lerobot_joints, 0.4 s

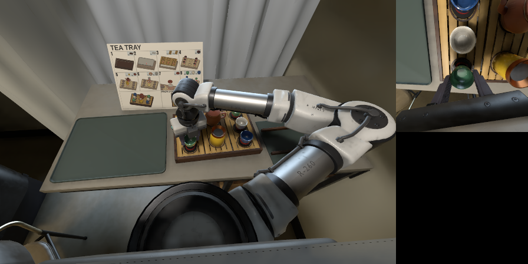R joints 68 98 -90 137 -85 84 -129, 568 5 99, 1 0 -100, 31 -95 0, 47. Torso joints 626. Base. Camera 242 -5 607, 58 -4 -82, -6 -100 0
{"j1.pos": 68.1, "j2.pos": 97.7, "j3.pos": -89.9, "j4.pos": 137.4, "j5.pos": -85.1, "j6.pos": 84.2, "j7.pos": -129.1, "grip.pos": 42, "t1.pos": 625.6, "forward.pos": 0.0, "left.pos": 0.0, "turn_left.pos": 0.0}

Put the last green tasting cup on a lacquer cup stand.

{"j1.pos": 67.6, "j2.pos": 96.7, "j3.pos": -92.5, "j4.pos": 137.5, "j5.pos": -87.7, "j6.pos": 83.2, "j7.pos": -128.6, "grip.pos": 39, "t1.pos": 625.7, "forward.pos": 0.0, "left.pos": -0.1, "turn_left.pos": 0.0}
